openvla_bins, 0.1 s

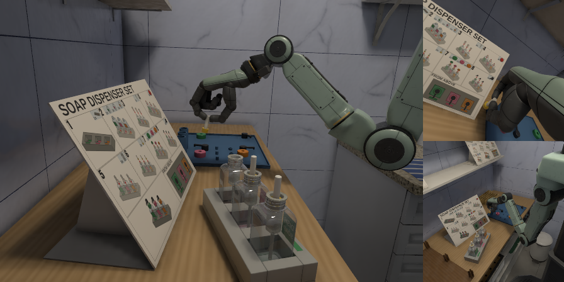R -14 -55 826, -30 92 26, -92 -35 16, 0, tips 22 41 128, 25 66 131, 8 53 80, -13 50 71. Base. Camera 341, 4 -96 -28

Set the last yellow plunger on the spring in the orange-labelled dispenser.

127 134 112 129 123 128 0 128 128 128 128 128 128 128 128 128 128 128 128 128 128 128
